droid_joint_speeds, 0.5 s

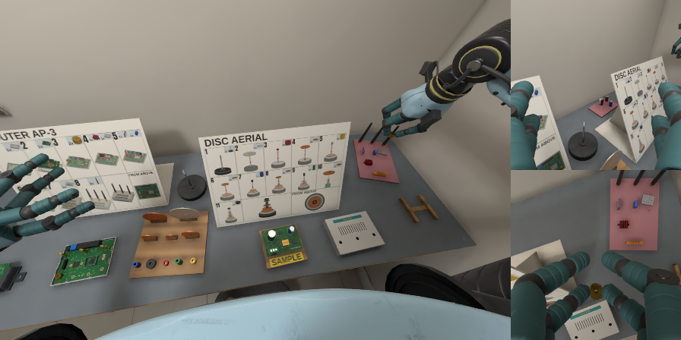R joints 83 91 -68 116 -96 88 -47, 443 -426 1128, 33 -9 -94, -31 -95 -1, 10, tips 19 -13 131, 19 13 131, -19 14 131, -19 -14 131. L joints -27 16 59 140 -64 77 -134, 339 301 1181, 71 -70 -7, -70 -71 7, 112, tips 19 66 131, 19 -66 131, -19 -66 131, -19 66 131. Torso joints 767. Base. Camera 123 -11 1457, 57 -8 -81, -14 -99 0

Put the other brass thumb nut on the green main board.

[0.26, -0.38, -0.15, 0.50, 0.20, 0.04, 0.45, 0.91, 0.000, 0.000, 0.000, 0.000, 0.000, 0.000, 0.000, -0.002, -0.002, 0.000, 0.002, 0.002, 0.00, 0.00, 0.00, 0.00, 0.00, 0.00, 0.00, 0.00, 0.000, 0.000, 0.000, 0.000, 0.000, 0.000, 0.000, 0.000, 0.000, 0.000, 0.000, 0.000, -0.001, 0.000, 0.000, 0.000]
